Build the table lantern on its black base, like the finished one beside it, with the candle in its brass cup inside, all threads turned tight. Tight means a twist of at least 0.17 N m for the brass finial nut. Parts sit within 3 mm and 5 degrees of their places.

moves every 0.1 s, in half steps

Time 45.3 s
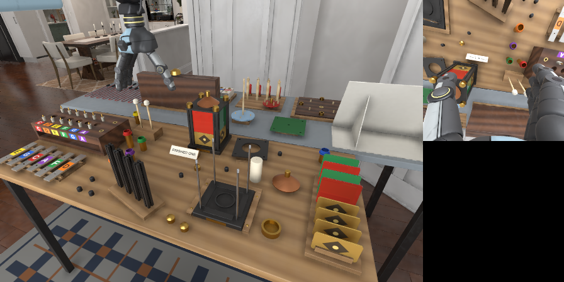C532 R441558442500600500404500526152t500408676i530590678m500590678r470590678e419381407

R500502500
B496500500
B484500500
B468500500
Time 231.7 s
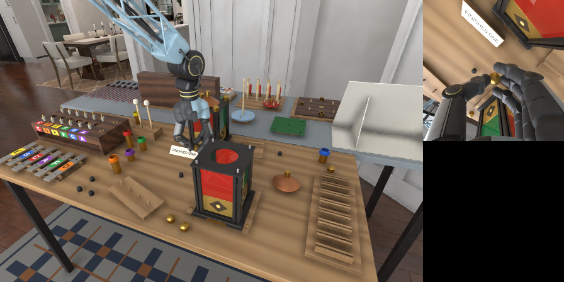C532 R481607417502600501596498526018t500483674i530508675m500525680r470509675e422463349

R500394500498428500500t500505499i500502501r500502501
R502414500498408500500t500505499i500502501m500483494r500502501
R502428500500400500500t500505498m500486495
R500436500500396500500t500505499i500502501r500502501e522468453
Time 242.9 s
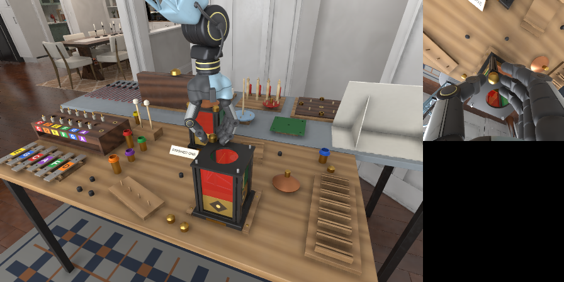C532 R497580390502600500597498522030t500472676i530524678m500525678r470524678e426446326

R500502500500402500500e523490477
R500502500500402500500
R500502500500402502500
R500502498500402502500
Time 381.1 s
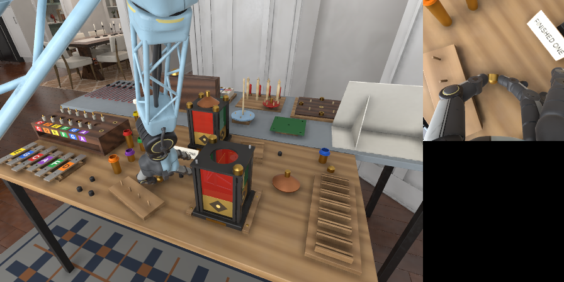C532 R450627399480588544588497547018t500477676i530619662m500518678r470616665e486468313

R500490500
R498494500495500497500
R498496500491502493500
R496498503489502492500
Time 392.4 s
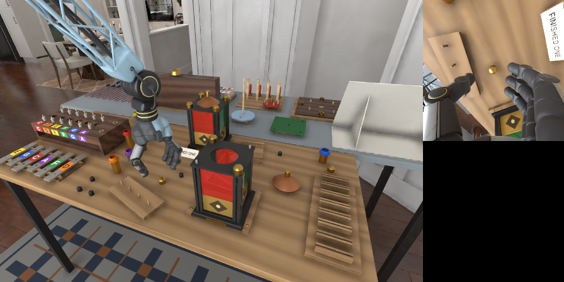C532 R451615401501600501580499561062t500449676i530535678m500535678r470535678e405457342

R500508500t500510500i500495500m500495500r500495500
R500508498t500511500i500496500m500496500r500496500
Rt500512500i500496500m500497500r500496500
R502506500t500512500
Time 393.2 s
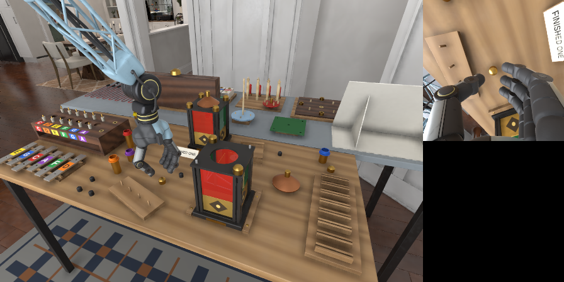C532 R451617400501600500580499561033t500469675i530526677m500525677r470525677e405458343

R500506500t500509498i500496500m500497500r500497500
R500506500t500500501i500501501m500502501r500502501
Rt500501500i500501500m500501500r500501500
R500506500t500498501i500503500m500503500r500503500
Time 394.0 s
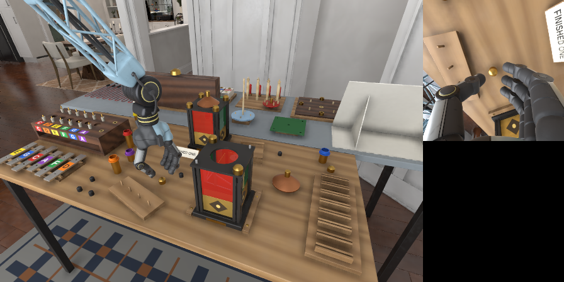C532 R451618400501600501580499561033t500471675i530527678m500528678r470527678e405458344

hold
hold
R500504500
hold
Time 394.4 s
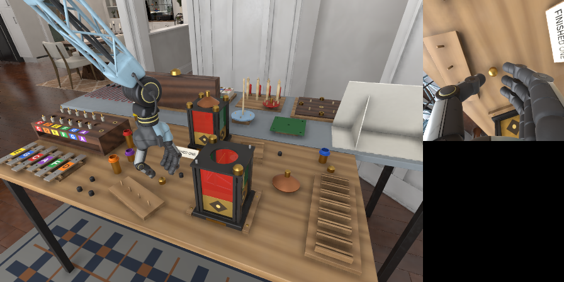C532 R451619400501600501580499561033t500471675i530527678m500528678r470527678e406459344

R500506500
hold
hold
R502504500
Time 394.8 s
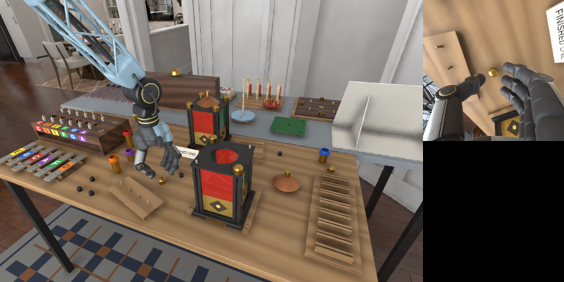C532 R451619400501600501580499561033t500471675i530527678m500528678r470527678e406459345

hold
hold
hold
R500520498500514500500
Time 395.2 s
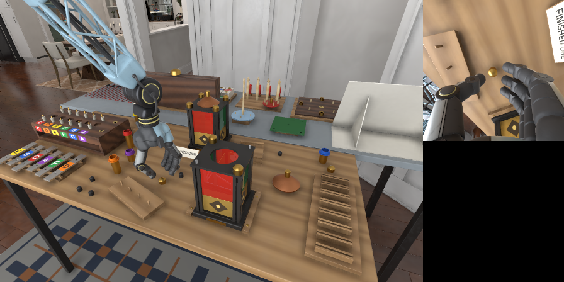C532 R451619400501600501580499560033t500471675i530527678m500528678r470527678e406459345

R499540496500526500500
R499552496500524500500
R500544498
R502526498
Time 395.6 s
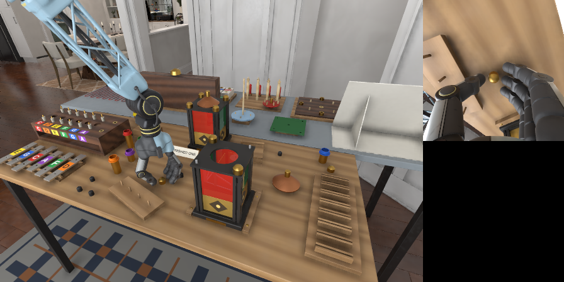C532 R451627400501600500587499549033t500471675i530527678m500528678r470527678e406464350

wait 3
R500504500
hold
R500506500
hold
Rt500499501
hold
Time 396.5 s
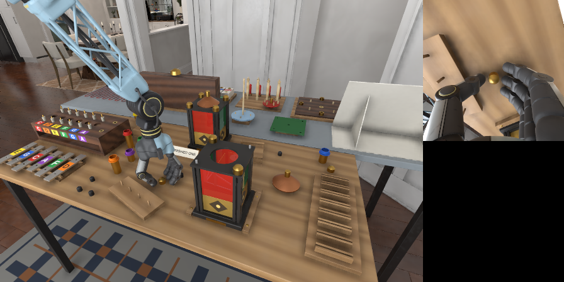C532 R451628400501600500587499550033t500471676i530527678m500528678r470527678e407464351

hold
Rt500502500i500497500m500497500r500497500
Rt500506500i500493500m500494500r500494500
Rt500509500i500490500m500491500r500491500
Rt500510500i500495500m500496500r500496500
R502506502t500505500i500495500m500496500r500496500
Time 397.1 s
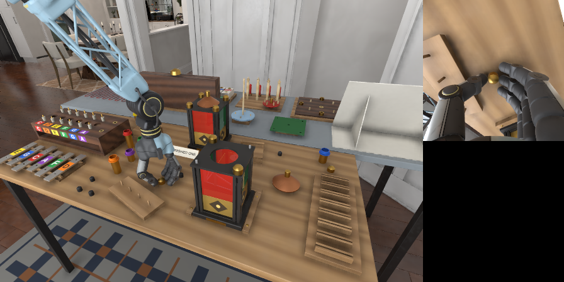C532 R451628400500600500587500550022t500476676i530519678m500521678r470520678e407464351

R502506502t500504498i500498499
Rt500514494i500493497m500491497r500493498
Rt500524489i500488496m500486495r500489496
Rt500526488i500488496m500484494r500488495
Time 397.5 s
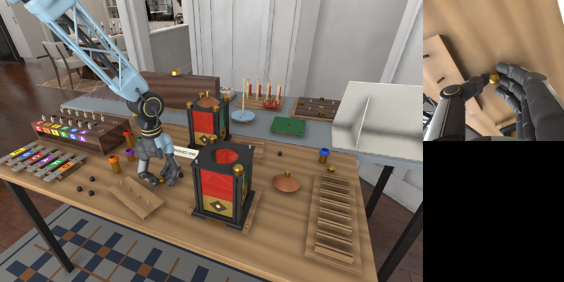C532 R451628400501600500587499550019t500479675i530514676m500521678r470516677e407464351

Ri500491497m500481494r500491497
Rt500520491m500476492
Rt500516494m500478494
Rt500513495i500500501m500479494r500501501
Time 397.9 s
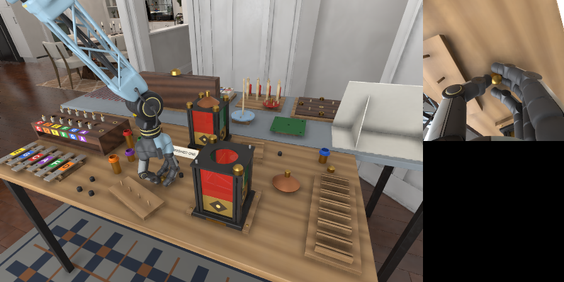C532 R451628400501600501587499550017t500486673i530504673m500526679r470505673e407464350

R502502500t500511496i500502501m500480494r500503501
R502474500500498500500t500509497i500503501m500481494r500503501
R502440500500488500500t500506498i500504501m500482494r500504501
R502400498500458500500t500506498i500503501m500480494r500502501e492440430
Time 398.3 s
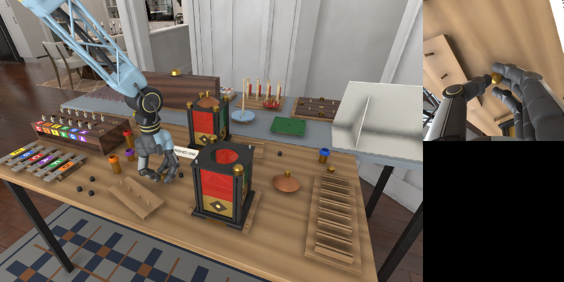C532 R451623400501600501585498552018t500485674i530506674m500526680r470508674e406461347

R503382493498426500500t500505499m500478493e506428412
R509378493498406500500i500501501r500501501e523428404
R514384488500398500500i500501501m500481494r500501501e533434404
R518396483500396500500t500507497i500501501m500485495r500502501e535444408
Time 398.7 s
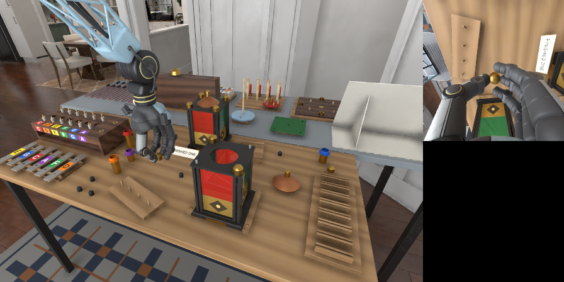C532 R452602399501600501551498586019t500482675i530508675m500524679r470510675e409447329

R521404479498396500500t500506498i500502501m500487496
R525414474498400500500t500504498i500502501r500502501
R529422474498404500500t500503499i500503501m500488496r500503501
R532432467500410500500
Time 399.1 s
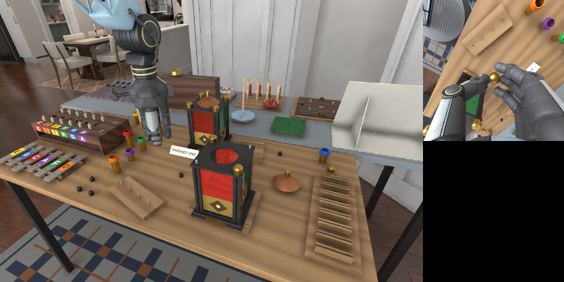C532 R457581394500600501475499597020t500480676i530510676m500523679r470512676e416439313

R534438467500412500500t500505498m500486495r500501500
R537446462500416500500t500507498i500499500
R543452460498418500500t500508497r500499500
R544460455498420500500t500510497m500486496r500498500
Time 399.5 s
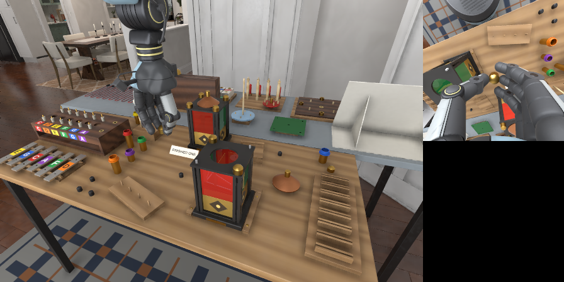C532 R465569386499600501425498566019t500479676i530511676m500522678r470513676e420435301

R548470453500422500500
R552480450500424500500
R555488448500426498500t500508497m500488496r500501500
R557500443498428498500t500506498i500501500
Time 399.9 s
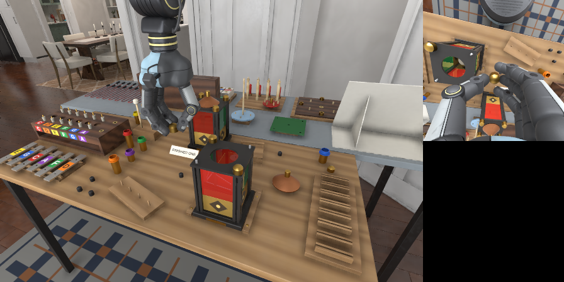C532 R475564377499600501402498519019t500480676i530510676m500522679r470511676e423433294

R558512439500430498500t500505498m500489496r500502500
R555526446500436500500t500504499i500502501m500490497
R541538462500450500500t500505498m500488496
R523540479498466500500t500507498i500499500
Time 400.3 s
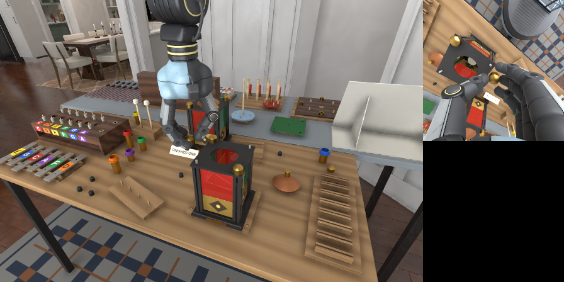C532 R484567367498600500402498479020t500479676i530512677m500522679r470513676e427433292

R509524491i500499499m500488496r500499500
R503508495500496498500
hold
hold
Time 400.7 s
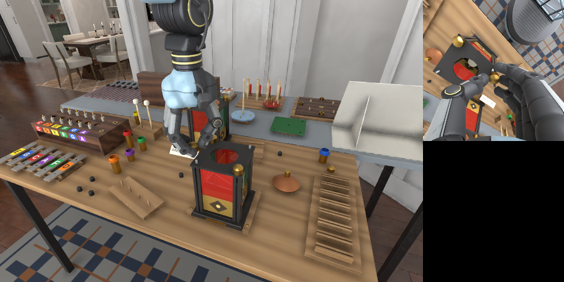C532 R486571365499600500405499469019t500479676i530511676m500522679r470513676e428433293

R502516502
R505528503
R505534503
R502530502
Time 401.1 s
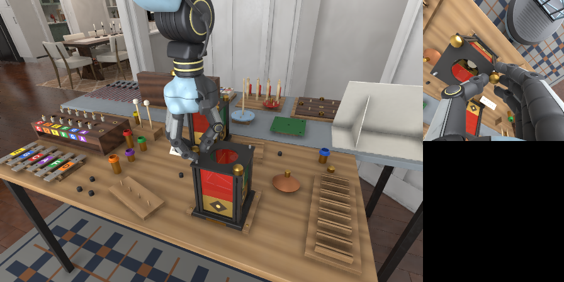C532 R487575365499600499405499469019t500479676i530511676m500522679r470512676e429434296

R500518498
hold
hold
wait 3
R502504500
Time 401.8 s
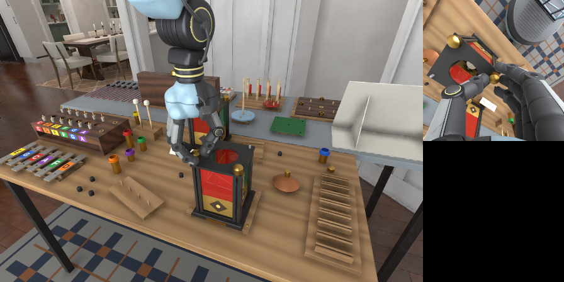C532 R487577365499600500405499469019t500479676i530511676m500522679r470512676e430435297

R502506500
R502510500
R500510500
R500510500
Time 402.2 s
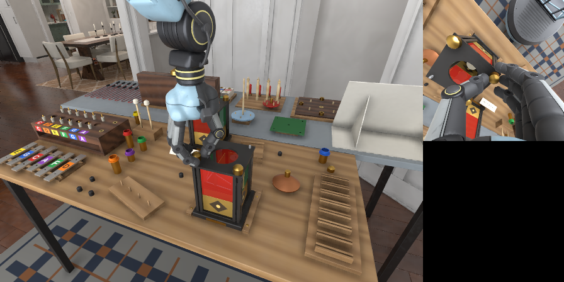C532 R487578365499600500405499469019t500479676i530511676m500522679r470512676e431435298

R500508500
R500508498
R500510500
R500508500
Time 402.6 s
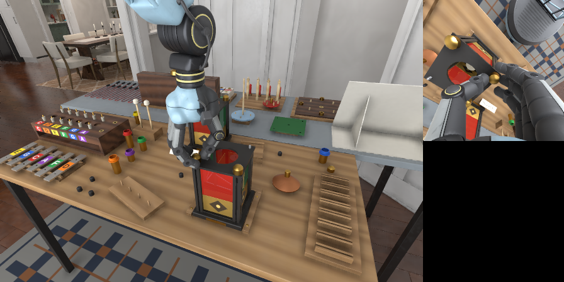C532 R487580365499600500405499469019t500479676i530511676m500521678r470512676e431436299

Ri500501501
Rt500506498m500489497r500501501
hold
Rt500505498m500490497r500501500
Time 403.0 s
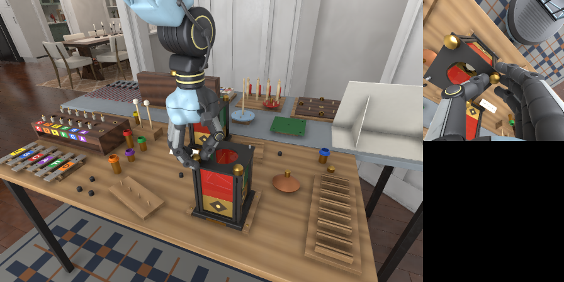C532 R487580365499600500405499469019t500479676i530512677m500522679r470513677e431436299

R500502500500518500500e490500503
R500502498500554500500t500504499i500501500m500491497r500501500
R500502498500582500500t500505498m500490497
R500502498500594500500t500506498i500500499m500488496r500499500
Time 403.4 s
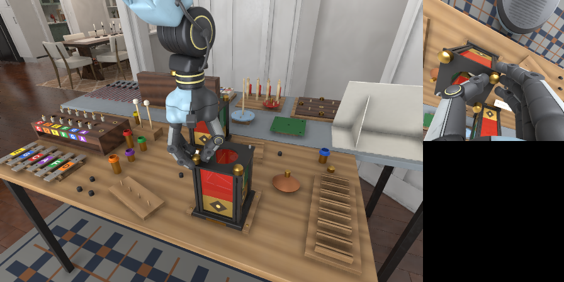C532 R487580365499600500400499508020t500479676i530512677m500522679r470514677e429436300

R500504498500594500500i500499500r500499500
R500502498500594500500i500499500
R500502498500594500500t500507498
R500502498500594500500
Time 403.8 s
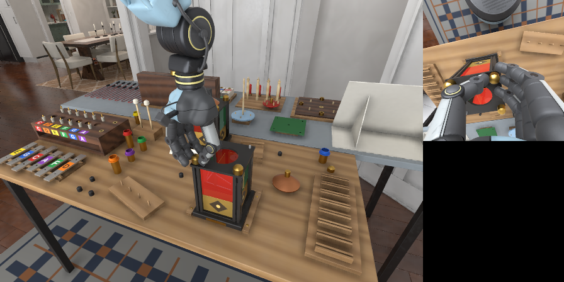C532 R487580365500600501425499567019t500479676i530512677m500522679r470513677e427436301

R498502498500594502500t500506498m500489497e481500509
R498502498500594502500m500490497
R498504500500594500500t500505498r500501500
R498504500500594500500i500501500
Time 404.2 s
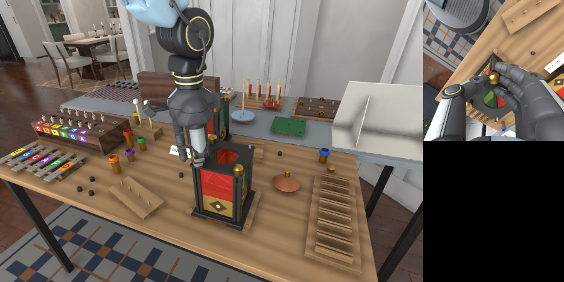C532 R487580364500600501481499598019t500479676i530511677m500522679r470513677e424436303

R498502500500594500500
R498502500500596500500t500506498m500488496
R498504500500596500500t500507498i500499500r500499500
R498504500500594500500t500508498m500487496e476504516
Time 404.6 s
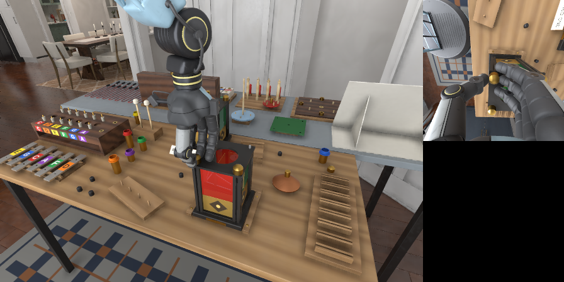C532 R487580364501600501546499589019t500479676i530512677m500522679r470513677e420436306

R498502502500594500500t500508497r500498499
R498502502500596500500m500488496
R498504502500598500500t500506498m500489497r500501500
R498504502500598500500r500501500
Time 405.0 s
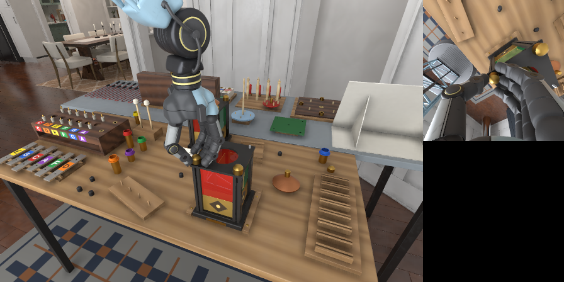C532 R486580365501600500591499542019t500479676i530511677m500522679r470513676e416438310

R501504504500600500500m500488496
R500504502500602500500e466514531
R500504502500604500500
R501504504500606500500
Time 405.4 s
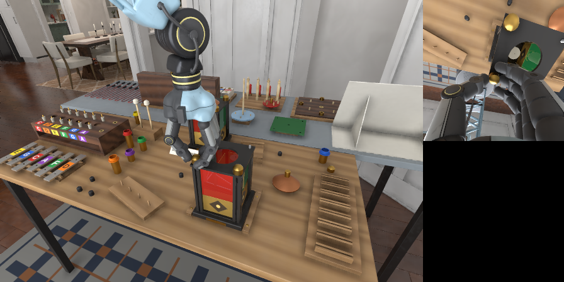C532 R486580365501600500596499472019t500479676i530511677m500522679r470513676e409440316

R500504502500606500500t500507498m500488496r500499500
R502504502500606500500e456526545
R502504502500606500500
R502504502498608500500
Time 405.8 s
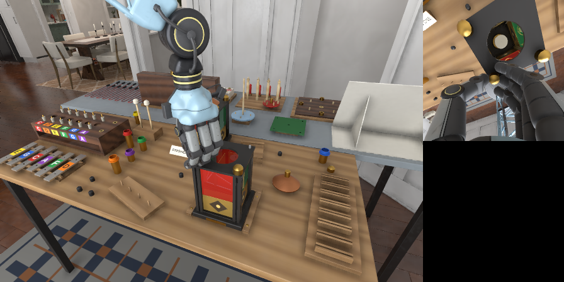C532 R487580365501600499553499415019t500479676i530511677m500522679r470512676e401445324

R502504502498610500500
R502504502500612500500
R502504500500608500500t500506498m500490497r500501501
R502504500500576500500t500505498i500501500
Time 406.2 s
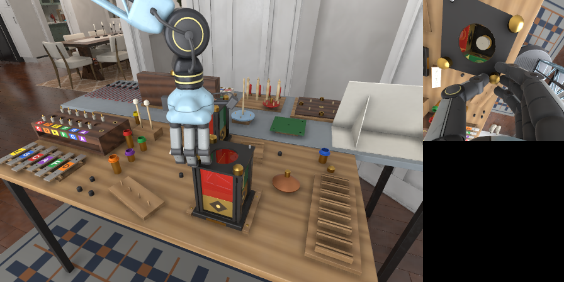C532 R487580365500600499480499402019t500479676i530511677m500522679r470513677e392453335

R502504502500536500500
Rm500490497
hold
Rm500488496
R500502500t500503499m500493498
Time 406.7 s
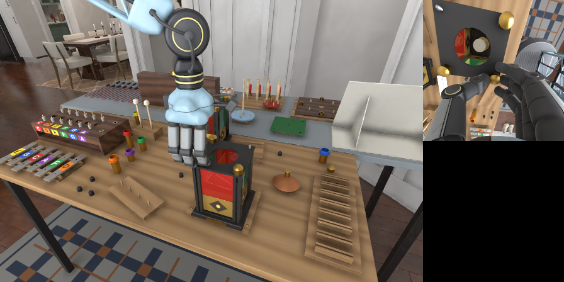C532 R487580365500600499473499404019t500479676i530512677m500522679r470513677e391455337

R500502498t500501500m500499500
R500500498498484500500t500499500m500501500r500501500
R500500498498444500500i500501500e516476473
R500502498500408500500t500499500i500502500m500501500r500502500
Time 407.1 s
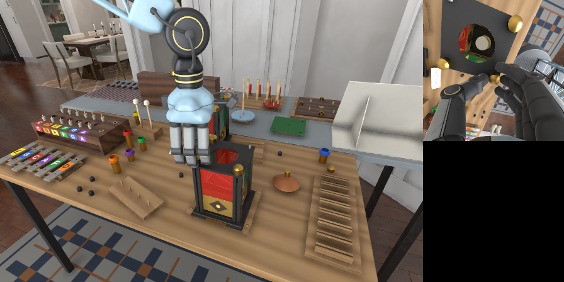C532 R487580365500600498496498400023t500478676i530512677m500524679r470514677e392453336

R500502498500392500500i500502500m500501500r500502500
R500502498500390500500t500496499i500505500m500504499r500505500
R498502500500390500500t500494499i500510500r500509500
R500500498502392500500i500510501m500502500r500508501
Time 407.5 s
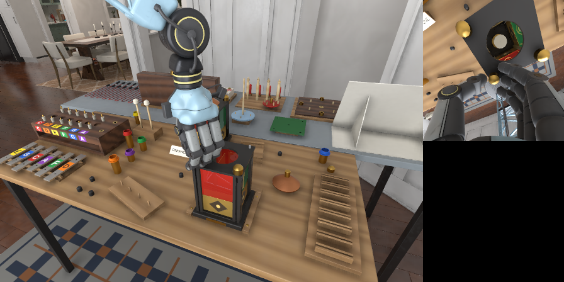C532 R487580365501600498559498419029t500474676i530518677m500527678r470519677e401445325

R500500498502394500500t500498500m500499500r500506501
R500502500500396500500m500498500e534478457
R500502500500398500500t500501500
R500502500500398500500
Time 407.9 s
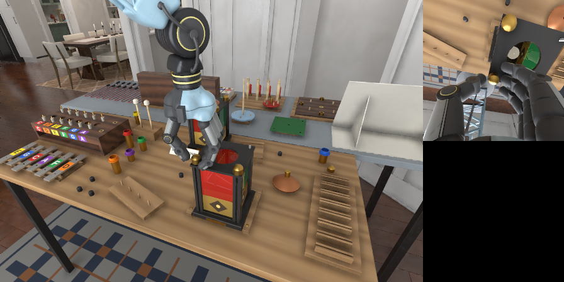C532 R487580365502600500599498488030t500472676i530524678m500526678r470524678e409440316

R500500498500398500500
R500502500500400500500
R500502500500402500500
R502502500500402500500
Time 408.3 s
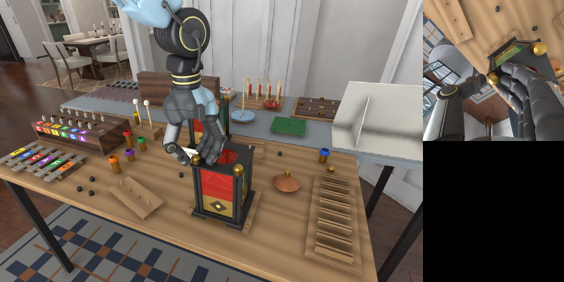C532 R487580365502600500584499554030t500472676i530524678m500526678r470525678e416438310

R502502500500404500500
R500502500500404500500
R500502500500406500500
R500502500500406500500e514494484
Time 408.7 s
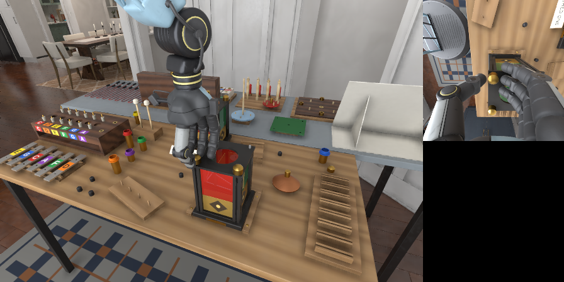C532 R487580365501600501533499594030t500473676i530524678m500526678r470525678e420437306

R500502500500406500500
R500502500500406500500
R502500498500406500500
R502502500500406500500
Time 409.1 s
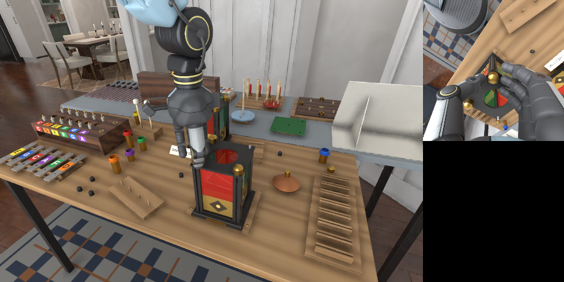C532 R487580365500600501477499597030t500473676i530524678m500526678r470525678e424436303

R500502500500406500500
R500502500500406500500
R500502500500406500500
R500502500500406500500
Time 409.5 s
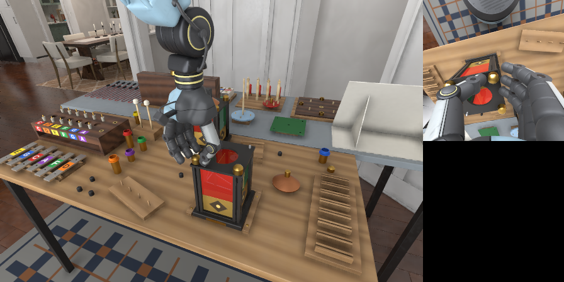C532 R487580365499600501422499563030t500473676i530524678m500526678r470525678e427436301

R500502500500406500500
R500502500500406500500e507500493
R500502500500406500500
R500502500500406500500
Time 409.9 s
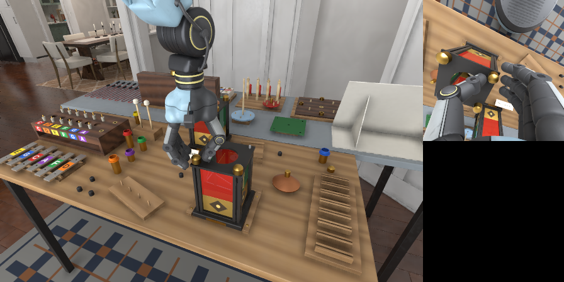C532 R487580365499600500400499494030t500473676i530524678m500526678r470525678e429436300

R500502500500426500500
R500502500500460500500
hold
hold
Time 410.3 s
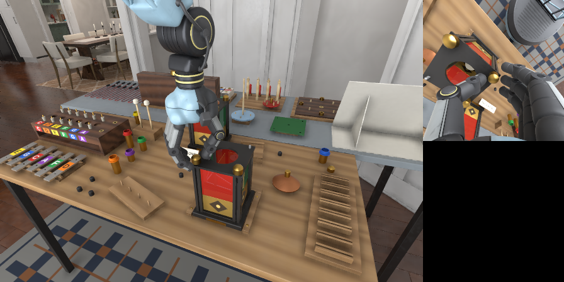C532 R487580365499600500405499469030t500473676i530524678m500526678r470525678e431436299

hold
Rt500501500i500499500m500497499r500498500
Rt500504500i500496500m500494499r500495500
Rt500504500m500495500r500495500
Rt500504500i500496500m500496500r500495500
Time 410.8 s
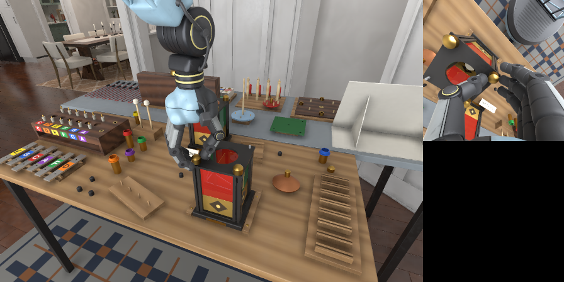C532 R487580365499600500405499469023t500476676i530521678m500522678r470520678e431436299

Rt500504500i500497500m500501500
Rt500505499i500499500m500497499r500498499
Rt500515494i500494498m500491497r500493497
Rt500523489i500489496m500485495r500489495
R500502500500502500500t500521490i500491496m500486495
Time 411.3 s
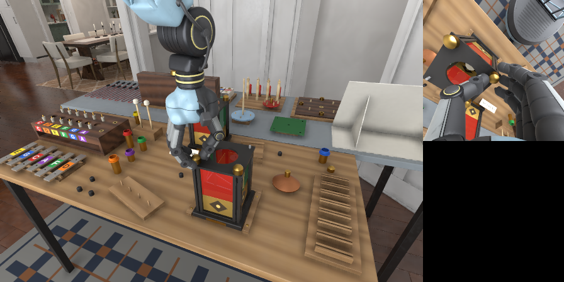C532 R487580365499600500405499469019t500479675i530516677m500522678r470515676e431436299

R498502498500514500500t500520492i500494498m500484495r500494498
R497500496500530500500t500517493i500498500m500484495r500498500
R495502497500556500500t500515494i500500501r500500501
R495502497500580500500t500514495i500501501m500485495r500501501
